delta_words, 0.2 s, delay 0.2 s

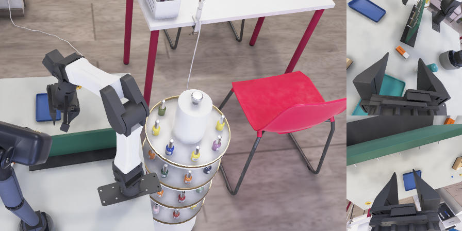R -216 1153 803, -24 97 4, -94 -22 -27, 42. L -431 1145 688, 79 56 24, 40 -18 -90, 75. Camera 2046, 10 80 60, 99 -13 0

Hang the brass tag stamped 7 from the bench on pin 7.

R left 2 up 37 away 5 tipaway 12 cw 2 tipright 4 L right 0
